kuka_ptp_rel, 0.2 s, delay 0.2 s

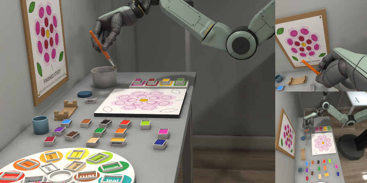R joints 6 39 87 29 -80 30, 815 84 171, 13 68 -72, 97 -22 -3, 5, tips 20 43 149, 31 67 150, 8 68 150, -14 52 68. Torso joints 532. Camera 356 1390 425, 25 -93 -29, -97 -24 -5

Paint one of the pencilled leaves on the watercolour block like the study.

PTP_REL {A1 1.86, A2 2.42, A3 -6.18, A4 3.18, A5 2.25, A6 -4.04}
GRIP(0.0)
